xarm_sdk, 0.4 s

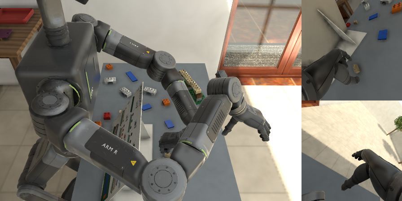R 568 -148 1046, 0 0 -100, 100 0 0, 96, tips 15 -12 123, 21 106 124, 4 106 125, -13 107 122, -28 104 102. L 351 -42 803, 0 0 -100, 89 -46 0, 41, tips 15 -8 125, 15 -85 125, 6 -43 74, -10 -40 66, -22 -39 59. Base. Camera 258 -676 1688, 1 73 -69, 100 -1 0
right.set_servo_cartesian([567.5, -148.0, 1046.3, 180.0, 0.1, 90.1])
right.set_gripper_position(850)
right.move_thumb(15.0, -12.0, 123.1)
right.move_index(21.1, 105.6, 124.2)
right.move_middle(4.0, 106.3, 125.3)
right.move_ring(-12.5, 106.7, 121.6)
right.move_little(-28.2, 104.4, 102.2)
left.set_servo_cartesian([350.6, -42.5, 803.2, 179.8, -0.2, 62.9])
left.set_gripper_position(364)
left.move_thumb(14.8, -8.2, 124.5)
left.move_index(15.0, -85.2, 125.4)
left.move_middle(6.4, -43.5, 73.8)
left.move_ring(-10.3, -40.2, 65.9)
left.move_little(-21.7, -38.7, 59.2)
base.move(0.0, 0.0, 0.0)

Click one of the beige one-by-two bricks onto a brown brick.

right.set_servo_cartesian([567.4, -148.0, 1046.4, 180.0, 0.1, 90.1])
left.set_servo_cartesian([345.9, -42.9, 789.1, 179.9, -0.2, 62.4])
left.set_gripper_position(290)
left.move_thumb(14.8, -15.2, 124.5)
left.move_index(15.0, -77.2, 125.4)
left.move_middle(6.3, -43.5, 74.6)
left.move_ring(-9.9, -40.4, 65.8)
left.move_little(-21.3, -38.7, 58.6)
base.move(-0.1, 0.1, 0.0)
